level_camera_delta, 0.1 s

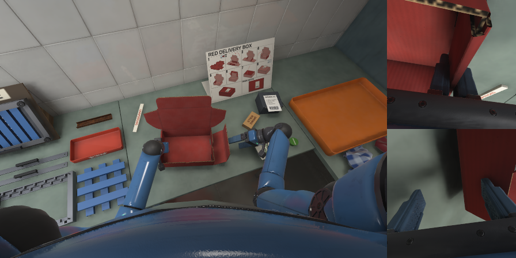R 212 808 373, -72 69 8, -70 -72 -6, 88. L -165 844 368, -2 90 44, -100 1 -5, 13. Base. Head -5 61. Camera 889, 0 87 49, 100 0 0

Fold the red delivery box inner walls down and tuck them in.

R462507500498499502488 L494517500498498500487 B500500500
